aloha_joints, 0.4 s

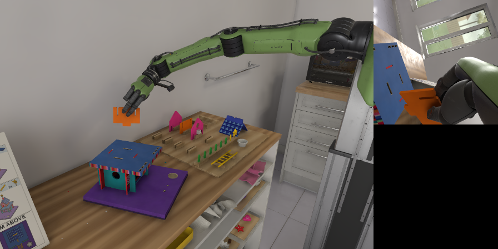R joints -26 86 48 48 41, 434 -706 1109, 58 -33 -75, 72 63 29, 0, tips 14 39 125, 24 52 126, 6 54 126, -10 43 55. Torso joints 825. Base. Camera 1015 -22 1439, -74 -55 -39, -60 80 3
[-0.448, 1.493, 0.844, 0.845, 0.712, 0.00, 0.014, 0.039, 0.125, 0.024, 0.052, 0.126, 0.006, 0.054, 0.126, -0.010, 0.043, 0.055, 0.825, 0.000, 0.000, 0.000]

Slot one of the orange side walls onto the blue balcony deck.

[-0.440, 1.556, 1.021, 0.449, 0.943, 0.00, 0.016, 0.050, 0.121, 0.022, 0.045, 0.123, 0.005, 0.048, 0.122, -0.010, 0.043, 0.055, 0.824, 0.000, 0.000, 0.000]
